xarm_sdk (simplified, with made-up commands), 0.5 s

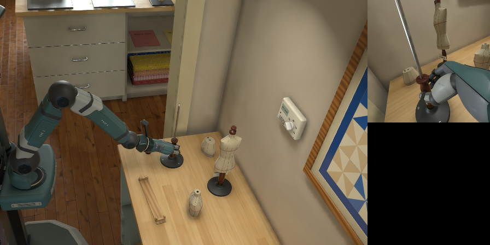R 673 105 94, 54 61 -58, 76 -65 2, 19, tips 16 29 124, 22 64 125, 3 63 125. Base. Camera 372 -1159 1330, 20 74 -64, 98 -17 10
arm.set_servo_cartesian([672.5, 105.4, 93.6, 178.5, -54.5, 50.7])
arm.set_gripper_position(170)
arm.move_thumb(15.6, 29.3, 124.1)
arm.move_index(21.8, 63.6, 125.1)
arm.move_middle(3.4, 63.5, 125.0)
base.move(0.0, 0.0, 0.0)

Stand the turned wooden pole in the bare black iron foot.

arm.set_servo_cartesian([672.3, 105.8, 91.0, 178.5, -54.6, 50.7])
arm.set_gripper_position(250)
arm.move_thumb(15.6, 23.4, 124.5)
arm.move_index(22.3, 67.9, 125.2)
arm.move_middle(3.5, 67.8, 124.9)
